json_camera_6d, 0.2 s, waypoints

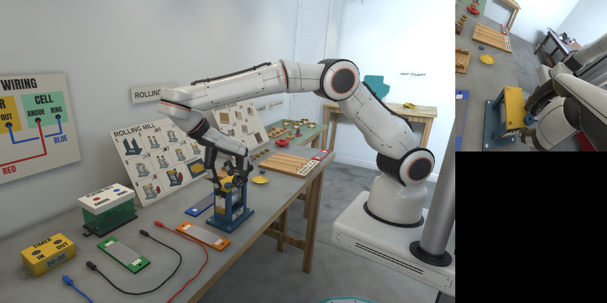R 0 93 833, 4 93 36, 94 -16 31, 37, tips 21 37 176, 34 96 178, 9 96 178, -14 57 94, -30 55 84. Base. Camera 527, 0 -94 -33
{"arm": {"position": [0.000, 0.093, 0.833], "rotation": [-0.347, -0.321, 0.881, 0.937, -0.162, 0.310], "gripper": 0.037, "thumb": [0.021, 0.037, 0.176], "index": [0.034, 0.096, 0.178], "middle": [0.009, 0.096, 0.178], "ring": [-0.014, 0.057, 0.094], "little": [-0.030, 0.055, 0.084]}, "base": [0.000, 0.000, 0.000]}

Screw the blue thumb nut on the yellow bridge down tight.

{"arm": {"position": [0.000, 0.094, 0.831], "rotation": [-0.590, -0.282, 0.757, 0.807, -0.242, 0.539], "gripper": 0.037, "thumb": [0.021, 0.036, 0.177], "index": [0.034, 0.096, 0.178], "middle": [0.008, 0.096, 0.178], "ring": [-0.014, 0.057, 0.094], "little": [-0.030, 0.056, 0.084]}, "base": [0.000, 0.000, 0.001]}
